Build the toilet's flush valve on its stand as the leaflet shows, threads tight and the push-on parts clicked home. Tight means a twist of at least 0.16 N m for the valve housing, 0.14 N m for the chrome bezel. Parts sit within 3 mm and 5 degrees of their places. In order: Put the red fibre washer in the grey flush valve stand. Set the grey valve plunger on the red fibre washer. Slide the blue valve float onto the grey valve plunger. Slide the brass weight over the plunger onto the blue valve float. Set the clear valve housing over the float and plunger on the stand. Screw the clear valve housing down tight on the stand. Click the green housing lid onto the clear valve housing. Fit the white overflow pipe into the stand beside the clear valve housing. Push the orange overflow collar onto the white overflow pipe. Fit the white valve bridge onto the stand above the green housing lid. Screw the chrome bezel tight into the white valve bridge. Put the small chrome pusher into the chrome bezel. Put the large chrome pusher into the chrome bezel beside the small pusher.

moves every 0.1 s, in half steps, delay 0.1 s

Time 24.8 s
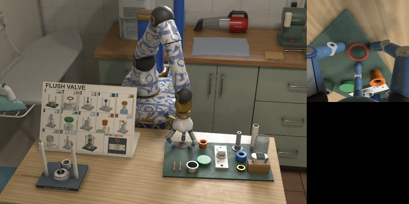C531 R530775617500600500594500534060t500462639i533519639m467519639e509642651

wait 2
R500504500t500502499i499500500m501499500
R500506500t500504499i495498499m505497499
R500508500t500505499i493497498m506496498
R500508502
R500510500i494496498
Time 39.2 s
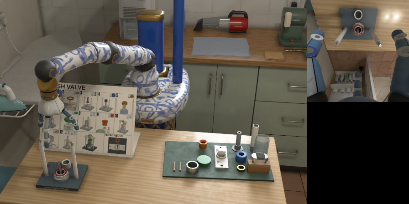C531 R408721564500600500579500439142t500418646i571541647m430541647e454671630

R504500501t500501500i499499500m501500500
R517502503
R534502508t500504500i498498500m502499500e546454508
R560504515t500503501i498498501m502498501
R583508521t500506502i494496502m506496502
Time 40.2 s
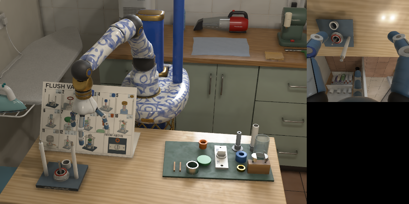C531 R440726572499600499579500439132t500426647i564537647m436537647e478647640

R601514528t500505500i495497500m505497500
R600514526502502498500t500508500i496498500
R602512526t500509500i494497500m505497500
R602512526t500508500i496498500m508496500e543482533
R603514528t500506500i495497500m505497500
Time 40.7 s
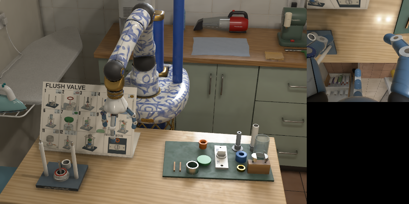C531 R468729579500600500579500439113t500437647i556533647m443533647e490638651

R603514528t500505500i496498500m503498500
R603514528t500505500i494497500m505497500
R602514526t500506500i496498500m508496500
R604514525t500506500i494497500m505497500
R603514528t500506500m504498500
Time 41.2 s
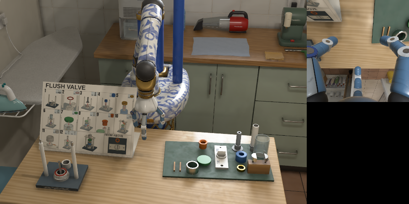C531 R496733587499600500579501439095t500446647i550529647m452528647e500635659

R603514528500500498500t500505500i494496500m504498500
R603514528t500505500m504498500
R603514528i494496500m505497500
R603514528t500504500
R603514528t500505500i494497500m506496500e540508507
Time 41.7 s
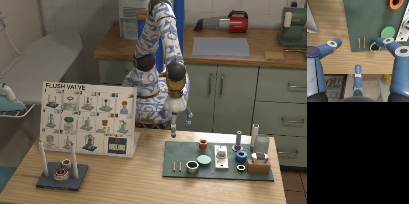C531 R524737594499600500579501439080t500454647i542524647m458525647e507634663

R603514528t500505500m509495500e544510506
R603514528t500505500i494496500m506496500
R603514528t500506500i496497500m505497500
R603514528t500506500i494496500m505497500
R603514528t500506500m505497500
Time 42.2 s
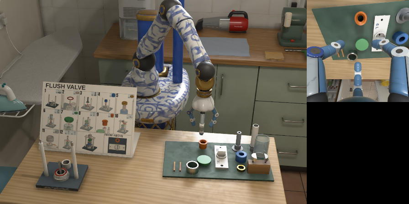C531 R551741601499600500579501439063t500462647i535520647m466520647e519637664

R603514528t500506500i494497500m505497500
R603514528t500506500m505497500
R603514528t500506500i494496500m505497500
R597514527t500506500i495497500m505497500
R586514525t500505500i495497500m505497500e546532506
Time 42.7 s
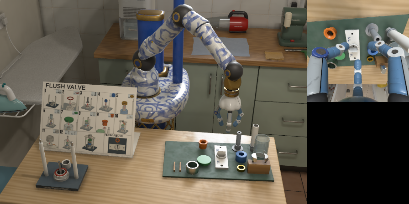C531 R579745609499600500579501439044t500472647i527516647m474515647e532645664

R558520518i495497500m505497500e535526504
R532524508t500502499i498499499m503498499e520518498
R511516502t500506498i494497497m507496497e508508499
Rt500501500i498499500m501500500
R498500500502500498500t500499501
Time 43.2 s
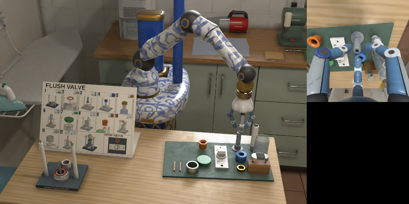C531 R590750612499600500579501439029t500478646i521512645m481511645e540651664

Rm498501501
hold
hold
R497508494
R494516489
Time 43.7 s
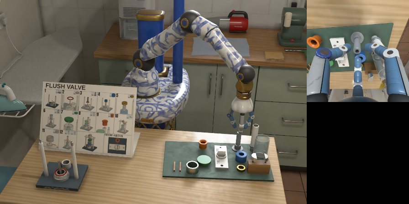C531 R590750612500600500579500439032t500476647i521512647m480512646e540651664

R496520491
R499522496
R500520500
R498516500
R498508500
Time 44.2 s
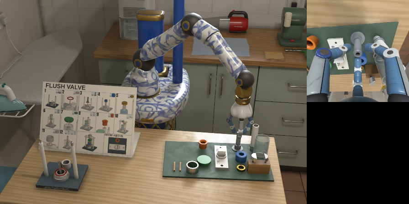C531 R590756610500600501579501439032t500476647i521512647m480512646e541653662

R500502500
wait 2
R500502498t500504500i498499500m502499500
Rt500506500i496498500m504498500
Rt500506500i496498500
R500500500t500506500i496497500m504498500
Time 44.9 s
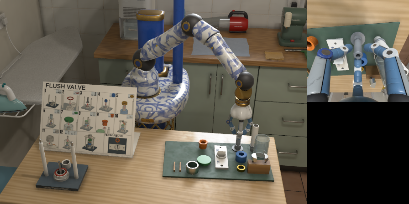C531 R590757610500600501579500439029t500478647i520511647m480511647e541654661

Rt500506500i496497500m504497500
Rt500506500i496497500m504497500
R500498500t500501500i495498500m502499500
R500494500t500508496i490495495m510494495
R498480500t500516491i481489488m519489488
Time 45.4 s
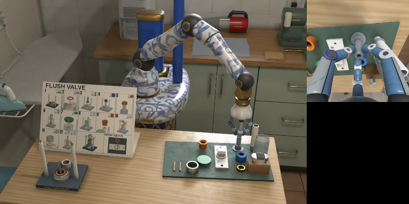C531 R590757610500600501579500439017t500486648i515508648m485509647e541654661

R492464500t500522486i474485480m527485480
R464456492t500520487i475486482
R434456482m526485482
R412462476t500518489i475488483
R404468475
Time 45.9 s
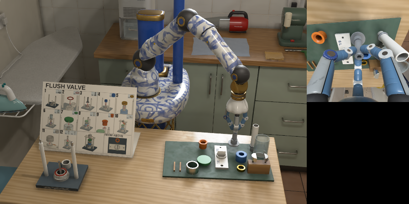C531 R582748608500600500579500438013t500489645i514506646m486509646e535648663

R400472474
R398472474e455470508
R398472474
R400472474
R399472472i474489483
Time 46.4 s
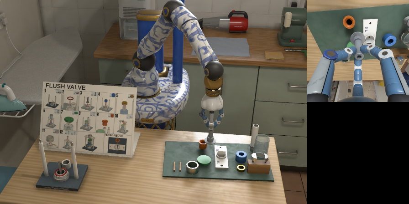C531 R555740601501600500579499439013t500489645i514506646m486509646e521638664

R398472474
R398470474498500502500
R398470474
R400472474
R400472474
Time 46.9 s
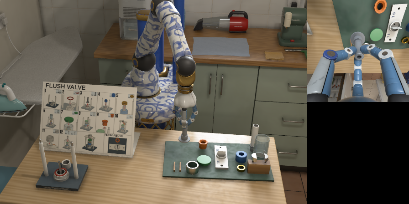C531 R528732594501600500579499439013t500489645i513507646m486508646e509634665

R400472474
R398472474
R400472474t500518490i474490483
R400472474
R398472474e482508481
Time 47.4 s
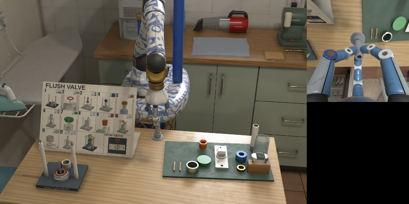C531 R501725587501600500579499439013t500489645i513507646m486508646e500632663

R398472474500500502500
R400472476
R400472476
R400472476
R400472474
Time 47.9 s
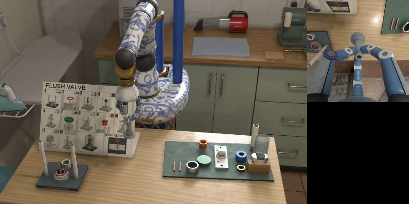C531 R473717580501600500579500439013t500489646i513507646m485508646e493635657

R400472474
R400474476
R400474476
R400472474m527486481
R400472474
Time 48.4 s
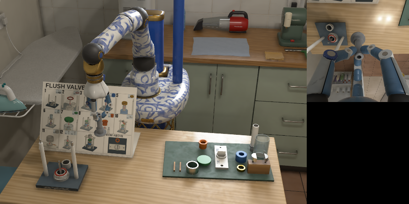C531 R446710574501600500579500439013t500489646i513507646m485508646e482642646

R400474474498500502500
R404482475
R408494477
R419520481498500502500
R432548484496500503500t499517491
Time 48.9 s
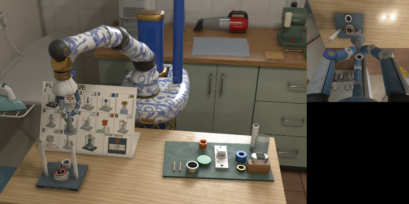C531 R419704567500600500579500438013t500489646i513507646m485508646e462660633

R455566488
R476576490502500500500
R490580492
R495580495
R500562500e521490494
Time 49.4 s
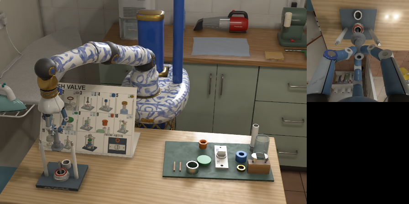C531 R408722564500600501579500438013t500489646i513507646m485508646e454671630

R502544500e517496495
R502524498e509498496
hold
hold
Rt499517490m528486480
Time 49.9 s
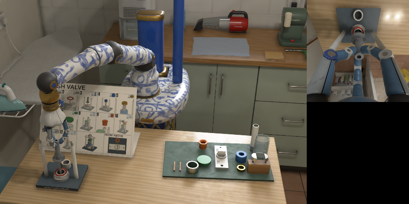C531 R408732564500600500579500438013t500489646i513507646m485508646e457670629

R500500500
R496506503497500496500
R494512503495500495500
R494514501
R498514500
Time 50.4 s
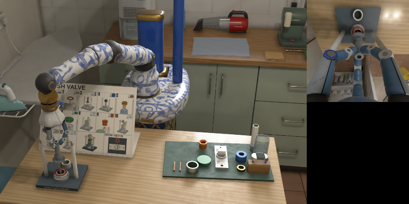C531 R407734564502600498579497438013t500489646i513507646m485508646e457669629

R500518500t499517491i474490483
R500524500
R500534500
R500540500
R500538500t499517491
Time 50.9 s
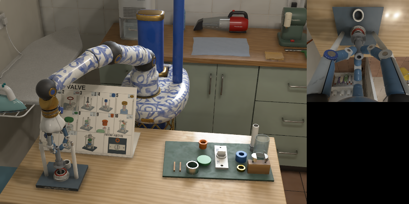C531 R407741564502600498579497438013t500489646i513508646m485508646e457670629

R500536500t499516491
R500528500t499516491
R500518500t499516491
R500508500t499516491
Rt499516491
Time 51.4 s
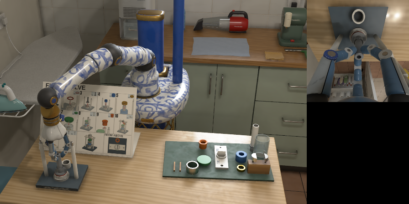C531 R407749564502600498579497438013t500488646i513508646m486508646e457672628

Rt499516491
Rt499516491
Rt499513493i479491487m524489485
R500502500t500505497i491497496m510495495
Rt500499500i500501500m499500500
R500504500t500499500i501501500m499500500
R500502500t500499500i501501500m499501500
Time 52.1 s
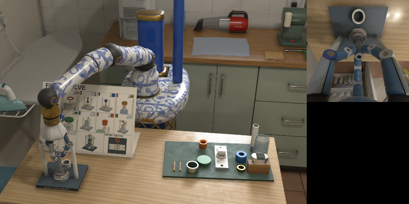C531 R408749564502600498579497438016t500487646i514508646m484509647e457672628

R500486500t500498500i501501500m499501500
R500462500t500494500i504502500m496502500
R500434502t500490500i506504500m494504500
R505414503t500497500i502501500m499501500
R523410504500496500500t500495500i504502500m497502500
